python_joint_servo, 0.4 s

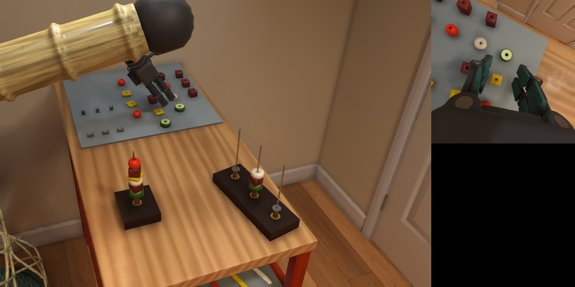R joints 108 13 62 111 65 65 101, 712 128 81, 51 4 -86, 9 -100 1, 52. Torso joints 632. Base. Camera 305 -1060 803, 37 72 -59, 91 -42 5
arm.servo_j([1.877, 0.233, 1.083, 1.932, 1.129, 1.131, 1.770])
arm.gripper.move(0.052)
torso.move(0.632)
base.move(0.000, 0.000, 0.000)

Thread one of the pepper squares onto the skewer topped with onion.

arm.servo_j([1.866, 0.219, 1.081, 1.924, 1.116, 1.129, 1.781])
